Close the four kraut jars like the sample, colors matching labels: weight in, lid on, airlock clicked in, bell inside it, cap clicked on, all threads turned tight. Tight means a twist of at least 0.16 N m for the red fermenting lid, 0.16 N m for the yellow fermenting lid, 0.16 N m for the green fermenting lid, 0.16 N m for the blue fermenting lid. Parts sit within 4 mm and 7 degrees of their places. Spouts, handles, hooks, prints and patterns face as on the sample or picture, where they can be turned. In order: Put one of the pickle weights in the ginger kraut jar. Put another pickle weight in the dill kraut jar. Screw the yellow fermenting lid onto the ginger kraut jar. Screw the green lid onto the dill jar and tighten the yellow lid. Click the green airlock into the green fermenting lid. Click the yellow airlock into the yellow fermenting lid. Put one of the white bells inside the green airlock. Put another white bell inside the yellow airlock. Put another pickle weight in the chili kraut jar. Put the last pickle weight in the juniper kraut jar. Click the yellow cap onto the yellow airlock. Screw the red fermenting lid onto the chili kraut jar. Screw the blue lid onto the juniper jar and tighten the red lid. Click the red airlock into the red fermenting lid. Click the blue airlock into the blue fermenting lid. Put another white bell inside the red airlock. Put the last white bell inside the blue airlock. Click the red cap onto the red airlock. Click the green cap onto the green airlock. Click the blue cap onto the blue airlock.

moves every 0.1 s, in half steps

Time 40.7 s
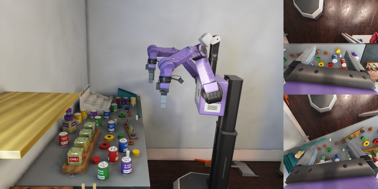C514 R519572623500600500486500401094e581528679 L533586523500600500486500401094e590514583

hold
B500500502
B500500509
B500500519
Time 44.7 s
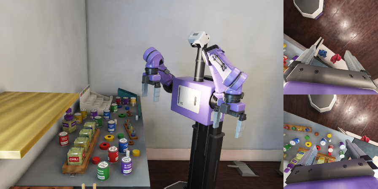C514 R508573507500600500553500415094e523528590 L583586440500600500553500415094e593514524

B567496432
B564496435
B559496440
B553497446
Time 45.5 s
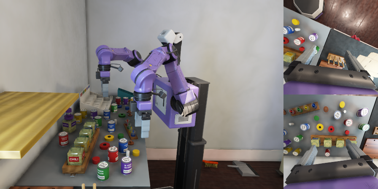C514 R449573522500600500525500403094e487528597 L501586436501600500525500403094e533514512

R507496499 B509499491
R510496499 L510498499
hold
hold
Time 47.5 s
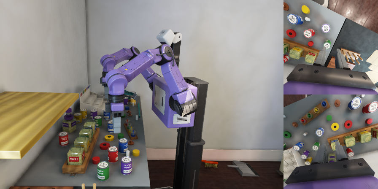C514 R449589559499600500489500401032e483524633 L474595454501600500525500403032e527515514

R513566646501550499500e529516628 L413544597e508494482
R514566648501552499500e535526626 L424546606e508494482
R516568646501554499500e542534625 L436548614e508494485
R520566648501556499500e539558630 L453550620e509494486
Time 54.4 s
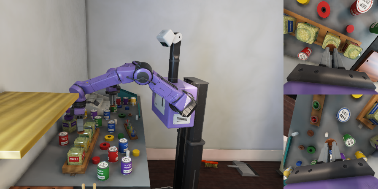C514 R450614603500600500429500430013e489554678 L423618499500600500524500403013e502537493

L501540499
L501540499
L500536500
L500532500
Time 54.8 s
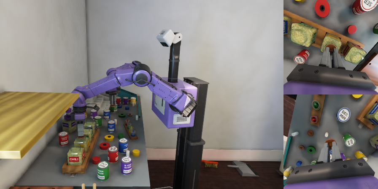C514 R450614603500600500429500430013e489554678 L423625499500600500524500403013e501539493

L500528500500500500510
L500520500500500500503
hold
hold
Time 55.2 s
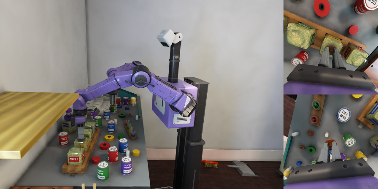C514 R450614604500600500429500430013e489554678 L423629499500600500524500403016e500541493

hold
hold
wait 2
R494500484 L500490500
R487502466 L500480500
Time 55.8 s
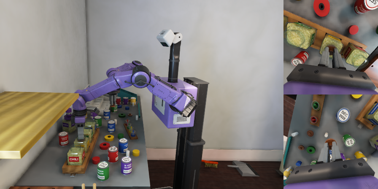C514 R450614602500600500428500430013e488553678 L423628499500600500524500403016e500541493

R477502437 L501466499
R469502414 L504458499
R461504394500500500500 L519456496
R459504382 L536460491
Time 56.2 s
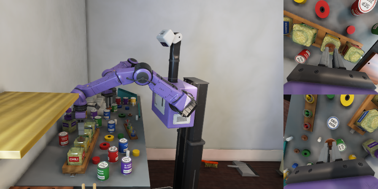C514 R444614588501600501428501430013e480548666 L424621498500600500524500403016e502537493

R458504378 L560470485e549446479
R456504377 L580480480e559442472
R456504377 L593490479e566442471
R455504375 L597496478
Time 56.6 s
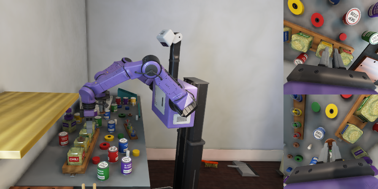C514 R436615567501600501428501430013e469545646 L437618495499600500524500403016e512528489

R455502375 L597500478
R455504375 L597500478
R455504375 L597500478
R455504378 L596500479
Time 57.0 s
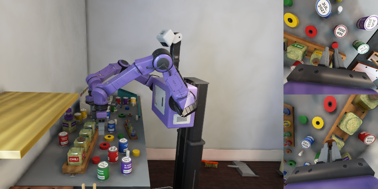C514 R429616546501600501428501430013e464548624 L454618491499600500524500403016e524520485

R458502384 L587500479
R460502392 L574500483
R469502414 L557500488
R478502438 L539500492
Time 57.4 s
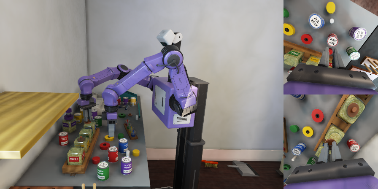C514 R423616529501600501428501430013e465554602 L466618488499600500525501403016e534515483

R486500467 L523500495
hold
R497500497
hold
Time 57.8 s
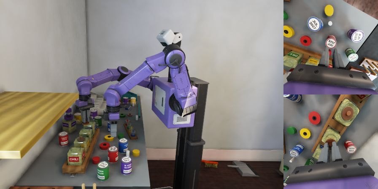C514 R421616526500600500428500430013e467556597 L468618488500600500524500403016e536514483

hold
hold
R500512500
R497526500
R497538500
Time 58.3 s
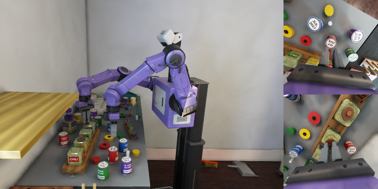C514 R421618526500600500428500430013e466557597 L468618488500600500524500403016e536514483

R497540500
R500540500
R501534501
R501532501
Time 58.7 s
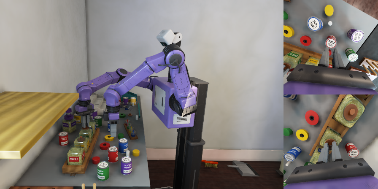C514 R421625526500600500429500430013e465560597 L468618488500600500524500403016e536514483

R500528500500500500510
R500518500500500500503
R500514500
hold
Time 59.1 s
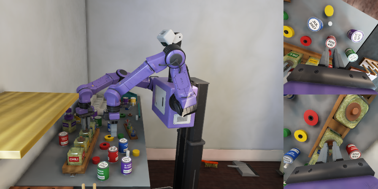C514 R421628526500600500428500430016e465562597 L468618488500600500524500403016e536514483

hold
hold
hold
hold
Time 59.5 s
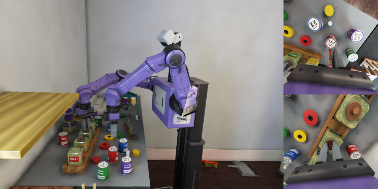C514 R421629526500600500428500430016e465562597 L468618488500600500524500403016e536514483

R500486500
R500468503
R501446510500504500500
R508432526500510500500 L501500501500500500540
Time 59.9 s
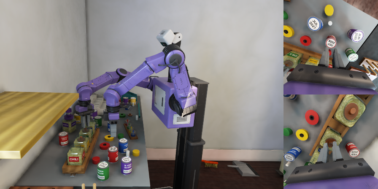C514 R421623527500600500428500431016e465560597 L468618488500600500524500403016e536514483

R522438562500518500500 L501502507500500500540
R535456599500526500540 L497504514500498500540
R545482630500534500540 L493508525500496500532
R548500646500538500540 L490510536499494501500
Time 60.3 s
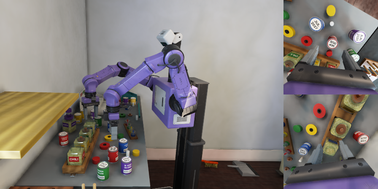C514 R427616543499600500418499443064e464551615 L467619490500600500526500403078e535514484

R551514652501542499523 L488516546500492500500e478502523
R554520652501544499500 L487520553500488500500e472504529
R554522649500546497500 L485522560500486500500e466506534
R551524646500548497500 L483522564500484500500
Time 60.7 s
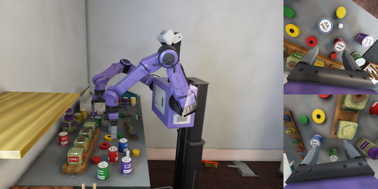C514 R435619569499600499406499466078e467548642 L465622500500600500533500405078e530515489

R550522645500548497500 L482524569500482500500
R548524643501548499500 L480524570500482500500
R550522642501546499500 L482524569500482500500
R550522642501548499500 L483524570501482501500
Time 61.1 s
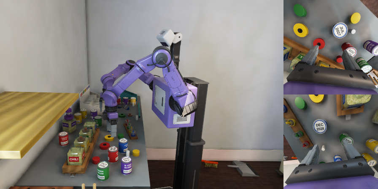C514 R443623593499600499400499493078e477551665 L461626511501600500542499409078e524516497

R550522642501548499500 L483524567501480501500
R550524645501548499500 L483524570501480501500
R551524649503546497500 L482524569500480500500
R553526648503544497500 L482524569500480500500
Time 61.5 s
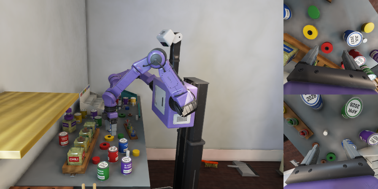C514 R452626618499600499402500521078e495565686 L458631523500600500553500415078e519519506

R553532645501542499500e641694560 L482524569500480500500e473522541
R553540639501542499500 L482524569501482501500e471526527
R548556628503538497500 L483524567501482501500e468528513
R540566608504534496500 L483524567501484501500e466530507
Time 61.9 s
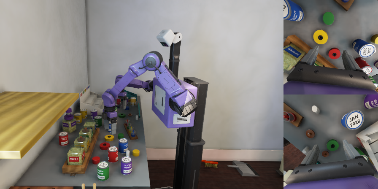C514 R460633641499600498409500542078e520596694 L455635535500600500562500422078e515523512

R527566573506524497500 L484526562500484500500e466532507
R514558542504516499500 L484528556500486500500e467532509
R506538519 L487528545500490500500e470530506
L490528534501492501500e475526499
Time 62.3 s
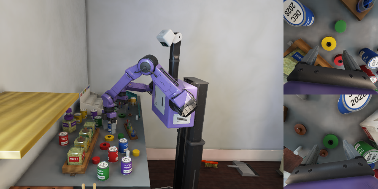C514 R462642648500600500414500551078e531603692 L453640544500600499568499427078e509529514

L495524521e479522495
L497520511501496501500e485516492
L498512504
hold
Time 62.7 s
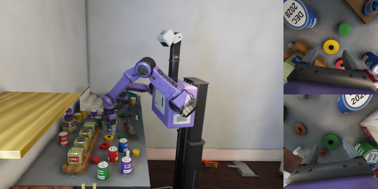C514 R462642648500600500414500551078e532603692 L452643546500600500570500428078e506532513

hold
hold
R501512501 L501512499
R501526501 L503526497e486514494
R501544501500502500500 L503542497e478526488
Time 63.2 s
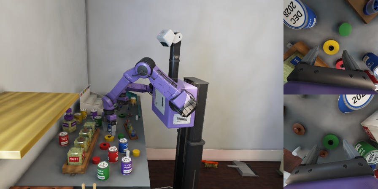C514 R463644648500600500414500550078e532604692 L453645546500600500570500428078e505533513

R500552500 L504550499e475530491
R501548499 L501546499e480528499
R501536499 L500536500
R501520499 L500520500
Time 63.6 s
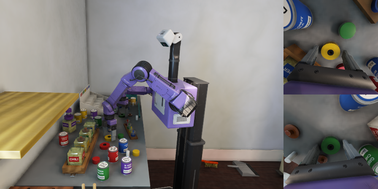C514 R463652648500600500414500551078e534606691 L453652546500600500570500428078e501538512

L500508500500500500500
R500502500
R500500500500500500471 L500500500500500500471
hold
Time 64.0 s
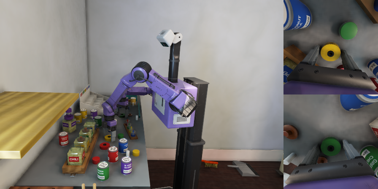C514 R463653648500600500414500551076e534607691 L453653546500600500570500428058e501538512

hold
hold
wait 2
R500488500500498500500 L501486499
R500474497500494500500 L501468499
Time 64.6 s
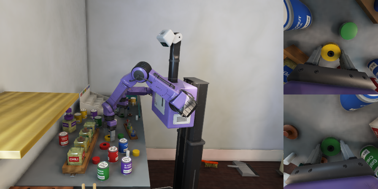C514 R463653648500600500414500551059e534606691 L453653546500600500570500428058e501538512

R498454489500486500500 L500440500500494500500
R492440474500476500500 L497416497500486500500
R485430454500462500500 L493396487500468500500
R478428433500452500500 L485388473501452499500
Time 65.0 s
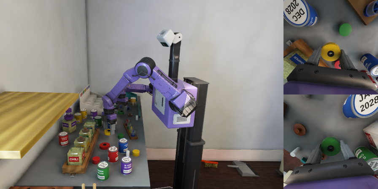C514 R461644645500600500408500540059e528602693 L452640546499600500575500434058e506531511

R472432417500444500500 L472392452500434497500e539458480
R471438407500438500500 L457404433500424497500
R467444403499434499500 L447422416500416497500
R467448400499432499500 L440440406500412500500
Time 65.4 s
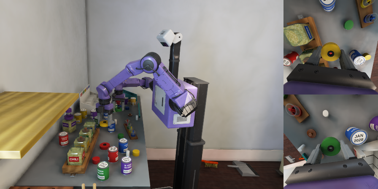C514 R456633630500600501400500505059e510586693 L446623536501600500596499470058e512525507

R467450400497432500500 L437456397500410500500
R466452398497432500500 L433468393499410501500
R467452397497434500500 L432476389499412501500
R466454395497438500500 L430482390499416501500e468532478
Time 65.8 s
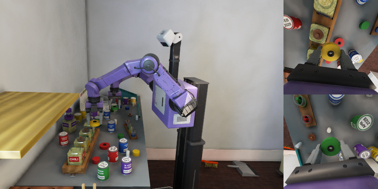C514 R451625613500600501406501466059e493560684 L435617518501600500597499523058e510527506

R468458401497446500500 L435488394499424501500
R474462410497454500500 L440494403500436500500
R479470430497466500500 L456506426500452500500
R485478451497476500500 L472516452499468501500
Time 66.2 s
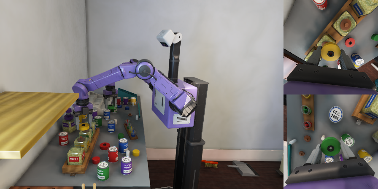C514 R446618598500600501419501441059e484549671 L424616501501600501580499560058e504534501

R491486473 L487516477
L493508493499492501500
hold
L501500501500500500500
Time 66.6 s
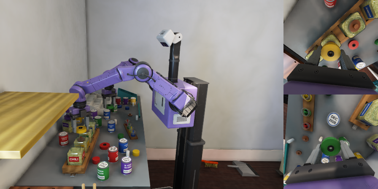C514 R445616594500600500423500437059e482547668 L423618499500600500575500566058e502536501

hold
hold
L500514500
L501528499
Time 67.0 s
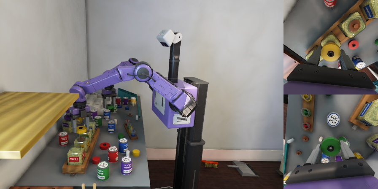C514 R445616594500600500423500437059e482547668 L423618499500600500576500565058e502536501

L501540499
L501540499
L501536499
R500500500 L501530499500504500500
